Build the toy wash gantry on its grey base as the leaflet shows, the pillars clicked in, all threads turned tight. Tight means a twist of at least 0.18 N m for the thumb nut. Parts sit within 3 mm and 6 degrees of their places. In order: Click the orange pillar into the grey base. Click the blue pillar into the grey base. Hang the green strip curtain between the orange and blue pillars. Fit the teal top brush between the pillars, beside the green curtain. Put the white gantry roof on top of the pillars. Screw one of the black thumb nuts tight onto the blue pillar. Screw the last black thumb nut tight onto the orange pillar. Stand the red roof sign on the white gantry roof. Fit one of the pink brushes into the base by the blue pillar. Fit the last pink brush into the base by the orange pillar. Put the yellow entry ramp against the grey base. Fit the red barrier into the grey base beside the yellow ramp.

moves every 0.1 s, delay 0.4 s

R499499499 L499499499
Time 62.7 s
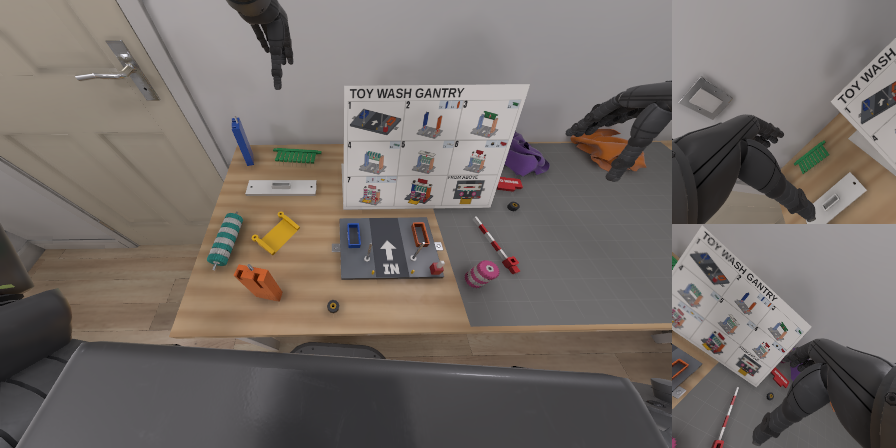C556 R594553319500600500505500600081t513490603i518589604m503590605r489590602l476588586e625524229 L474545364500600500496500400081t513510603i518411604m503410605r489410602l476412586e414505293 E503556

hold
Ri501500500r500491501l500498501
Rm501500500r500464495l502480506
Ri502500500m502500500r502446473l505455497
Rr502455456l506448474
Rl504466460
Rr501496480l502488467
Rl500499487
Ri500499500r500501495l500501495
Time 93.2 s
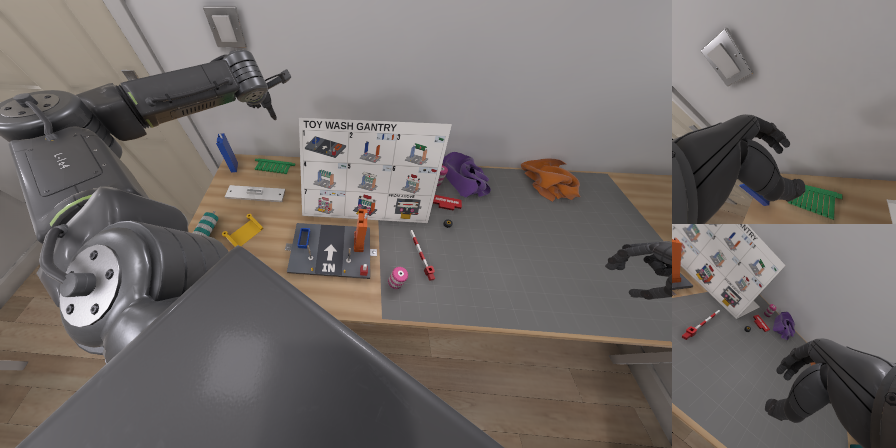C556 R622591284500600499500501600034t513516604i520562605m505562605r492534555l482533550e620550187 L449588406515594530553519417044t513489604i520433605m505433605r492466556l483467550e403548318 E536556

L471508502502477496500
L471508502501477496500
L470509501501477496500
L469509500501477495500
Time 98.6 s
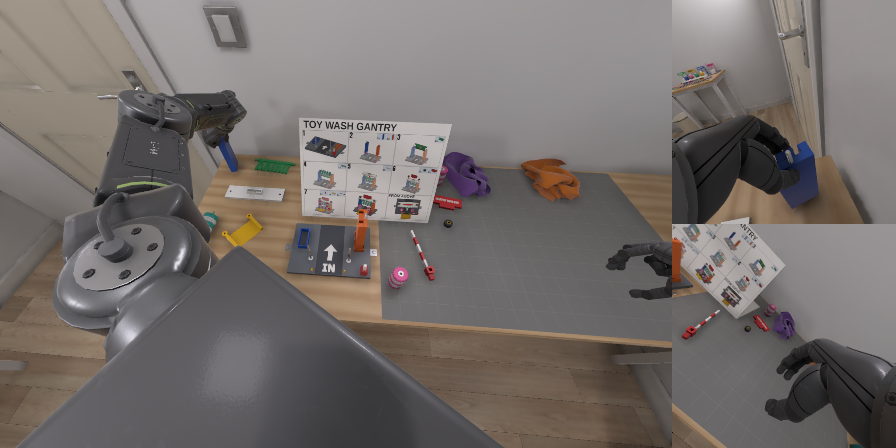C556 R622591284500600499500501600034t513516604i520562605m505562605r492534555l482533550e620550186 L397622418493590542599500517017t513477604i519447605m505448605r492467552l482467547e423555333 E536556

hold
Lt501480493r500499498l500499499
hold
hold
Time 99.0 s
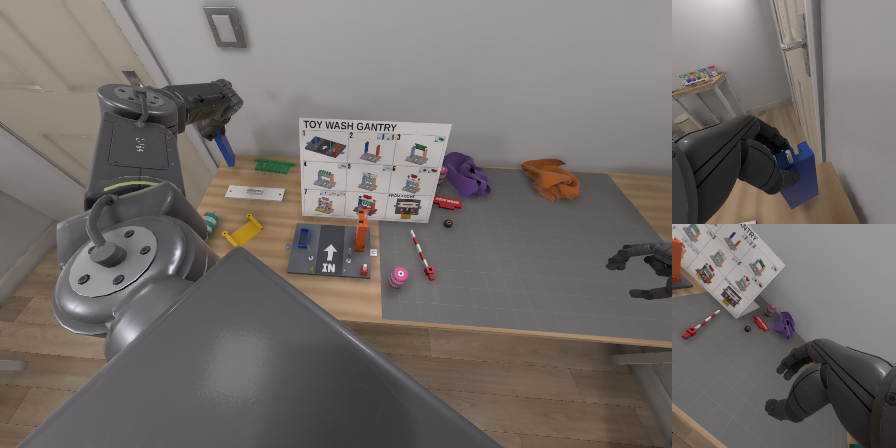C556 R622591284500600499500501600034t513516604i520562605m505562605r492534555l482533550e620550186 L397615418493590542599500517017t513477604i519447605m505448605r492467550l483467546e420552332 E536556

B498503500
B492513500
Lr499499499l500499499 B485526499
B478538499
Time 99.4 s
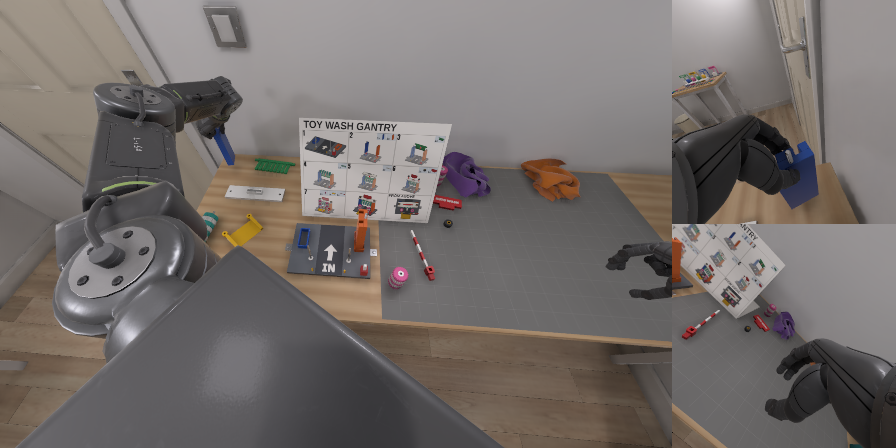C556 R622591284500600499500501600034t513516604i520562605m505562605r492534555l482533550e620550186 L397615419493590542599500517017t513477604i519447605m505447605r492466548l482466544e420552332 E536556

B472546499
B470550499
B471548499
B474542499
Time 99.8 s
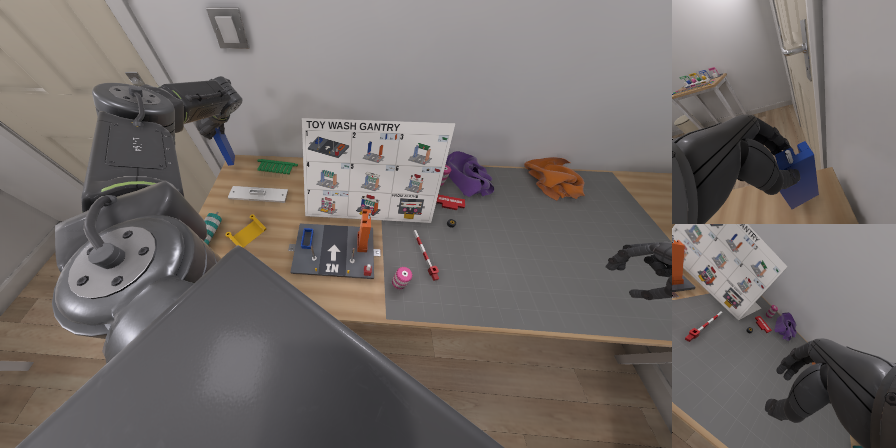C556 R621591284499600499500501600034t513516604i520562605m505562605r492534555l482533550e617550186 L396614418492590542599501517017t513477604i519447605m505447605r492466548l482466544e417552332 E536556

B480533499
B488521500
hold
hold
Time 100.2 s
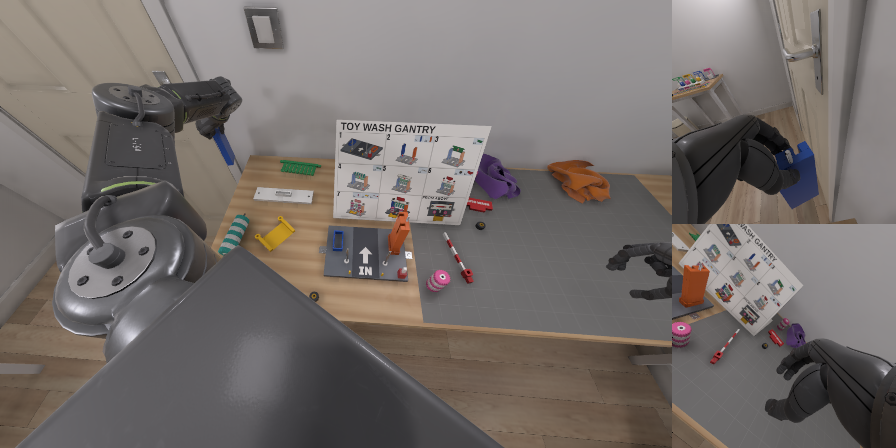C556 R623590284501600499501501600034t513516604i520562605m505562605r492534555l482533550e621550186 L397615418493590542599499517017t513477604i519447605m505447605r491465547l482465543e421552331 E536556

hold
hold
L496500498500500500500
hold
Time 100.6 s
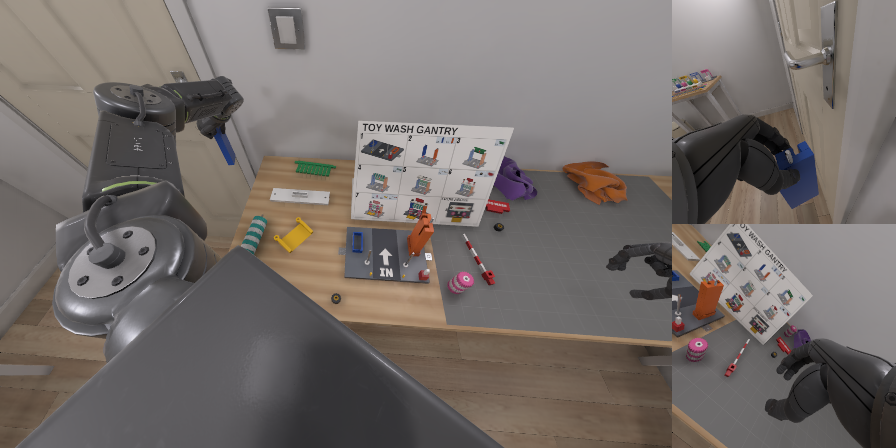C556 R623590284501600499501501600034t513516604i520562605m505562605r492534555l482533550e622550186 L398615418493590542599499517017t513477604i519447605m505447605r491465547l482465543e422552331 E536556

hold
hold
hold
hold
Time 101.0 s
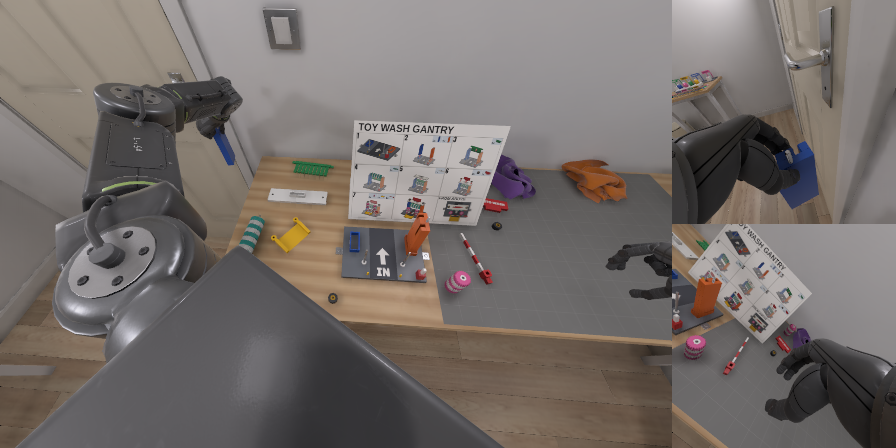C556 R622591284500600499500501600034t513516604i520562605m505562605r492534555l482533550e620550186 L397615418493590542599500517017t513477604i519447605m505447605r491465547l482465543e419552332 E536556

hold
hold
L505498495499501500500
L512498490497503499500
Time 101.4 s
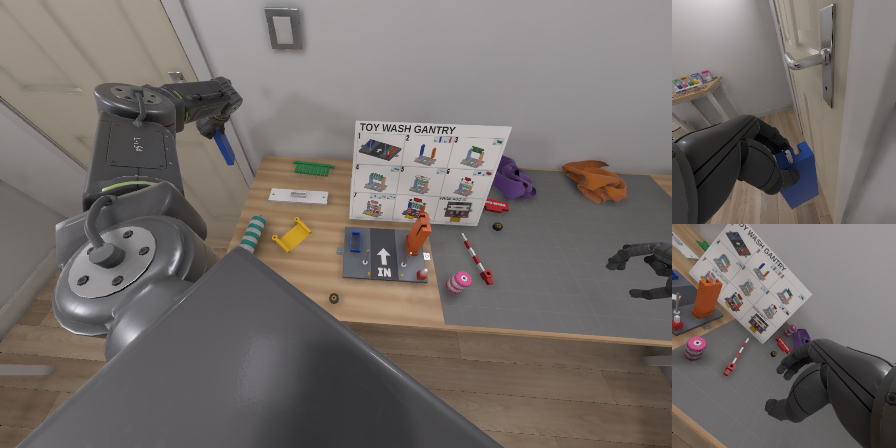C556 R622591284500600499500501600034t513516604i520562605m505562605r492534555l482533550e620550186 L397615418493590542599500517017t513477604i519447605m505447605r491465547l482465543e420552332 E536556

L521497484494506498500
L527497479491509497500
L531497476489512497500
L533496475487515496500
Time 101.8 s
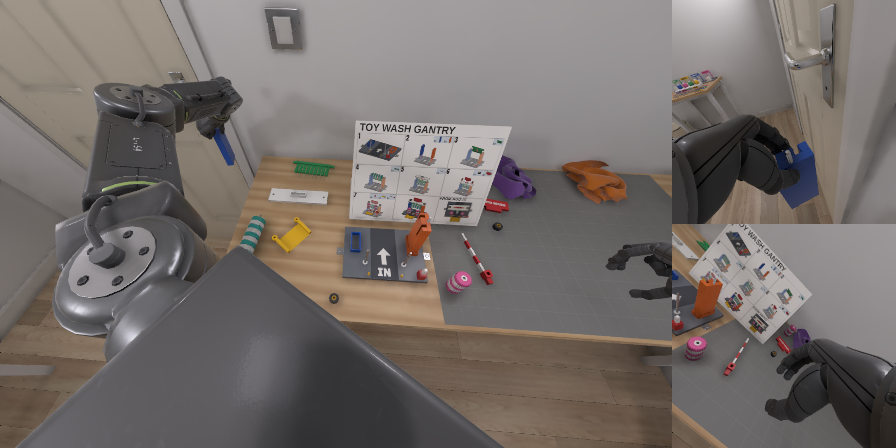C556 R622591284500600499500501600034t513516604i520562605m505562605r492534555l482533550e620550186 L397615418493591542599500516017t513477604i519447605m505447605r491465547l482465543e420552331 E536556

L533496476486517496500
L531497477485517495500
L529497478485518495500
L527497480486518495500
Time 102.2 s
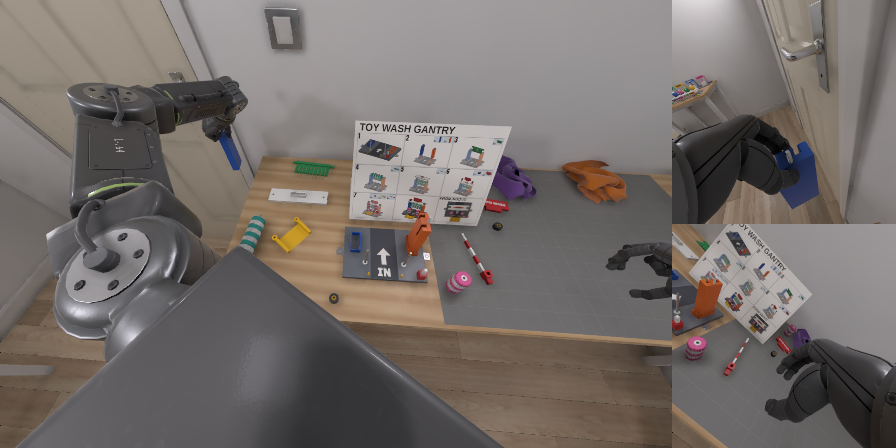C556 R622591284500600499500501600034t513516604i520562605m505562605r492534555l482533550e620550186 L405614412499594534600499507017t513477604i519447605m505447605r491465547l482465543e414550328 E536556

L526498481486519495500
Re501500501 L525498482487519495500e498494498
L524498483487519494500
L523498483488519494500
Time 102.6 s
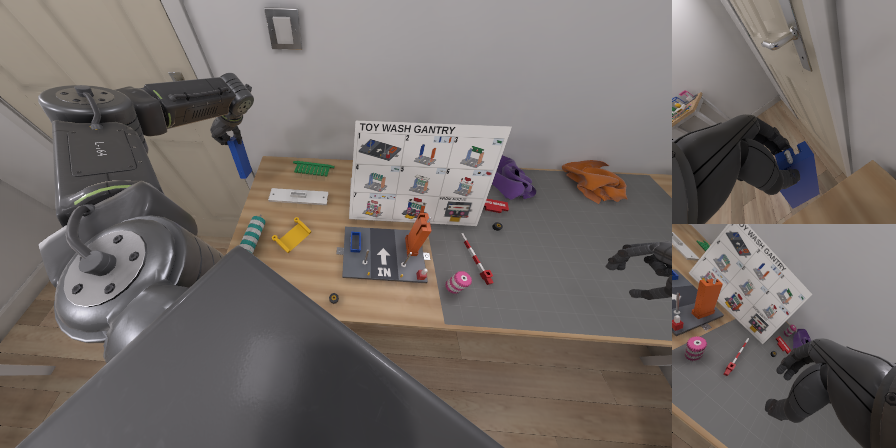C556 R622591284500600499500501600034t513516604i520562605m505562605r492534555l482533550e620550186 L418614403510598515599492486017t513477604i519447605m505447605r491465547l482465543e409549324 E536556

L522498484488519494500
L521498484489519494500
L521498485489520494500
L521498485489520494500
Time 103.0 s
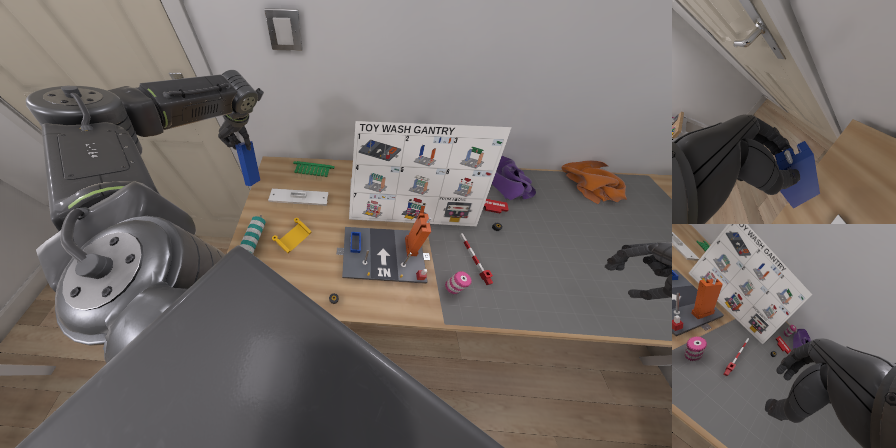C556 R622591284500600499500501600034t513516604i520562605m505562605r492534555l482533550e620550186 L426614398516599499594484468017t513477604i519447605m505447605r491465547l482465543e408549323 E536556

L521498485490520494500
L521498485490520494500
L520499485491520493500
L520499485491521493500
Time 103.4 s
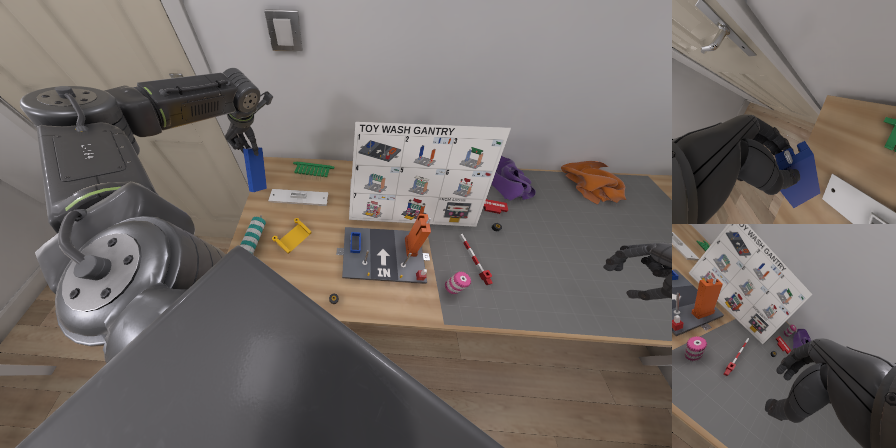C556 R622592284500600499500501600034t513516604i520562605m505562605r492534555l482533550e620551186 L433614392521596481583473451017t513477604i519447605m505447605r491465547l482465543e408548323 E536556

L520499486492521492500
L520498486493521492500
L520498486493520492500
L520498485494520492500
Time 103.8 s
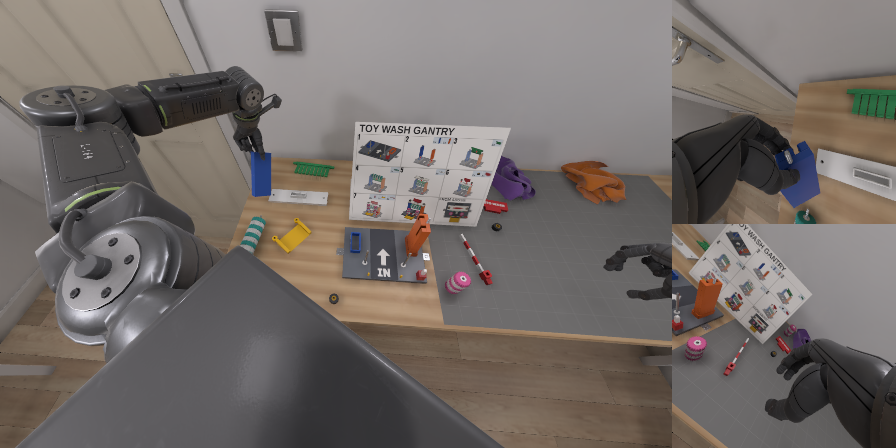C556 R622592284500600499500501600034t513516604i520562605m505562605r492534555l482533550e620551186 L442614386521591463564459435017t513477604i519447605m505447605r491465547l482465543e408548323 E536556

L520499485494521492500
L520499486494521492500t500480493r500499500
L520499486495521492500
L520498486495521491500
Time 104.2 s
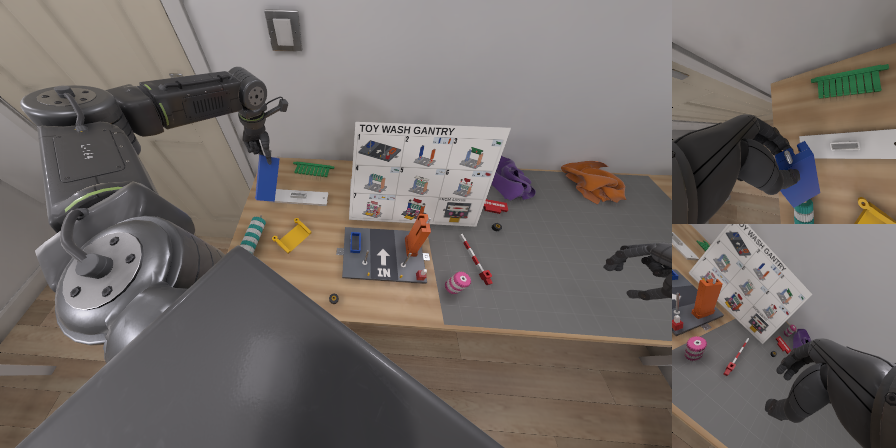C556 R622592284500600499500501600034t513516604i520562605m505562605r492534555l482533550e620551186 L448613382519586452545449426017t513477604i519447605m505447605r491465547l482465543e408548323 E536556

L520498485496521491500
L520498485496521491500
L520499485497521491500
L520498485497521490500
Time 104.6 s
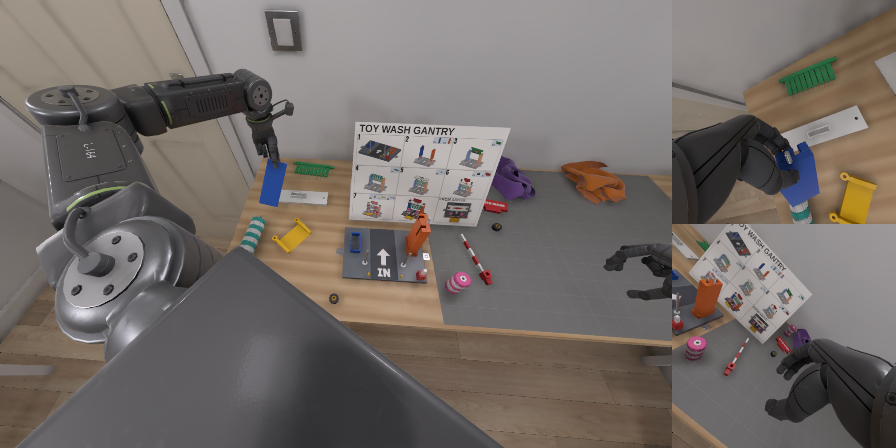C556 R622592284500600499500501600034t513516604i520562605m505562605r492534555l482533550e620551186 L455613377513581443521441422017t512477604i519447605m505447605r491465547l482465543e409549324 E536556

L520498485498521490500
L520498484498521490500
L520498484499520489500t502481494
L520498484499520489500
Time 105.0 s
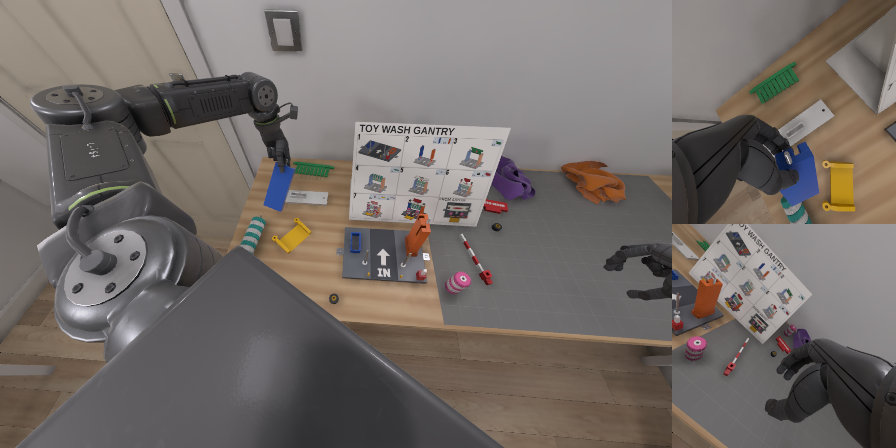C556 R622592284500600499500501600034t513516604i520562605m505562605r492534555l482533550e620551186 L461613372506577437495437423017t511477604i519447605m505447605r491464547l482465543e410549325 E536556

L521498484499520489500
L521498484500520489500
L521497483500520489500
L521497483501520488500
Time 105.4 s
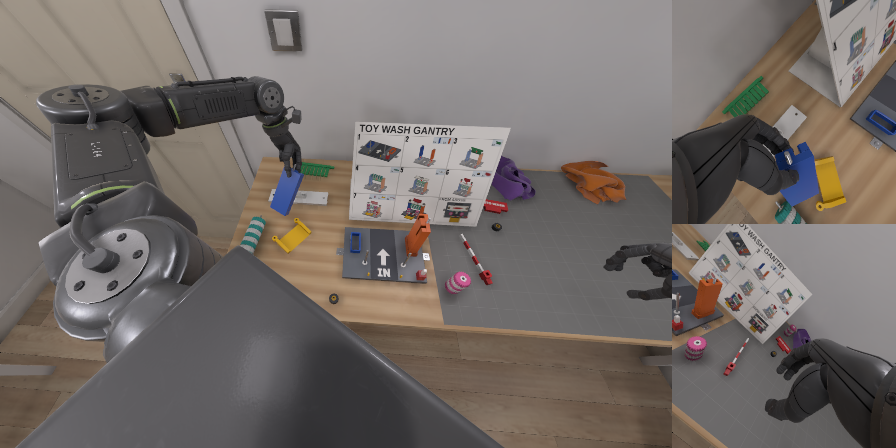C556 R622592284500600499500501600034t513516604i520562605m505562605r492534555l482533550e620551186 L468612367499575434468437429017t511477604i519448605m505447605r491464547l482465543e410549325 E536556

L521497482501520488500t503480493
L522497482501519487500
L523497482502519487500
L523497482502519487500
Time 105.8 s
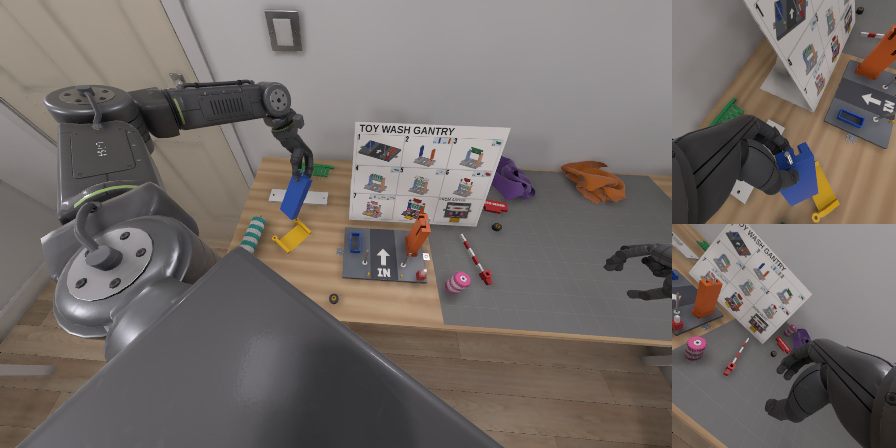C556 R622592284500600499500501600034t513516604i520562605m505562605r492534555l482533550e620551186 L476612361492576436442444441017t512477604i519448605m505447605r491464547l482465543e412550326 E536556

L523497481503519487500
L524496480503518487500
L525496479503518486500
L526496478504518486500
